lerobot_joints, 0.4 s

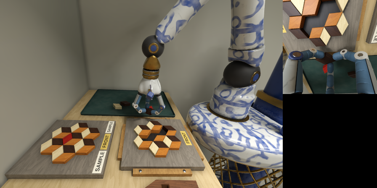R joints -19 16 -18 127 7 38 31, 409 19 59, 0 -1 -100, 83 -56 0, 26, tips 0 -24 133, 15 8 130, -18 12 132. Torso joints 511. Base. Camera 462 467 338, -5 -91 -41, -100 3 5
{"j1.pos": -19.3, "j2.pos": 16.1, "j3.pos": -17.7, "j4.pos": 127.3, "j5.pos": 7.2, "j6.pos": 37.6, "j7.pos": 30.7, "grip.pos": 18, "thumb_x.pos": 0.0, "thumb_y.pos": -24.0, "thumb_z.pos": 132.8, "index_x.pos": 14.7, "index_y.pos": 8.3, "index_z.pos": 130.1, "middle_x.pos": -18.1, "middle_y.pos": 12.4, "middle_z.pos": 132.4, "t1.pos": 510.6, "forward.pos": 0.0, "left.pos": 0.0, "turn_left.pos": 0.0}

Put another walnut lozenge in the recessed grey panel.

{"j1.pos": -32.1, "j2.pos": 22.2, "j3.pos": -17.1, "j4.pos": 119.6, "j5.pos": 10.3, "j6.pos": 39.3, "j7.pos": 59.3, "grip.pos": 8, "thumb_x.pos": 0.0, "thumb_y.pos": -20.7, "thumb_z.pos": 131.1, "index_x.pos": 14.8, "index_y.pos": 8.5, "index_z.pos": 130.3, "middle_x.pos": -15.7, "middle_y.pos": 6.9, "middle_z.pos": 130.4, "t1.pos": 510.6, "forward.pos": -0.1, "left.pos": -0.1, "turn_left.pos": 0.0}
